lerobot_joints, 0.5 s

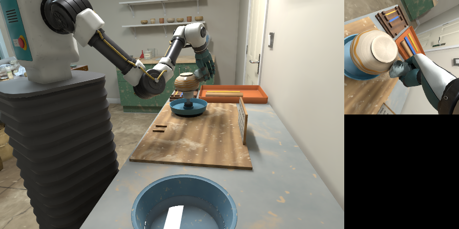R joints 26 28 103 28 -97 -32, 507 -389 193, 0 -36 -93, 84 50 -19, 0, tips 15 47 121, 22 59 125, 4 55 125, -13 51 122, -28 54 109. Torso joints 449. Base. Camera -406 -890 412, 73 58 -36, 60 -80 -5
{"j1.pos": 26.3, "j2.pos": 27.6, "j3.pos": 103.5, "j4.pos": 28.2, "j5.pos": -97.4, "j6.pos": -32.0, "grip.pos": 0, "thumb_x.pos": 14.9, "thumb_y.pos": 47.1, "thumb_z.pos": 120.6, "index_x.pos": 22.3, "index_y.pos": 59.3, "index_z.pos": 125.4, "middle_x.pos": 3.7, "middle_y.pos": 55.4, "middle_z.pos": 124.9, "ring_x.pos": -12.7, "ring_y.pos": 51.4, "ring_z.pos": 121.9, "little_x.pos": -27.9, "little_y.pos": 53.7, "little_z.pos": 109.3, "t1.pos": 448.7, "forward.pos": 0.0, "left.pos": 0.0, "turn_left.pos": 0.0}

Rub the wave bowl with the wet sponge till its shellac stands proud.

{"j1.pos": 30.5, "j2.pos": 24.9, "j3.pos": 98.7, "j4.pos": 29.5, "j5.pos": -97.8, "j6.pos": -41.1, "grip.pos": 0, "thumb_x.pos": 18.8, "thumb_y.pos": 65.4, "thumb_z.pos": 111.2, "index_x.pos": 20.0, "index_y.pos": 42.9, "index_z.pos": 119.1, "middle_x.pos": 4.4, "middle_y.pos": 48.0, "middle_z.pos": 121.2, "ring_x.pos": -12.7, "ring_y.pos": 51.5, "ring_z.pos": 122.0, "little_x.pos": -27.9, "little_y.pos": 53.7, "little_z.pos": 109.3, "t1.pos": 448.8, "forward.pos": -0.2, "left.pos": -0.1, "turn_left.pos": 0.0}
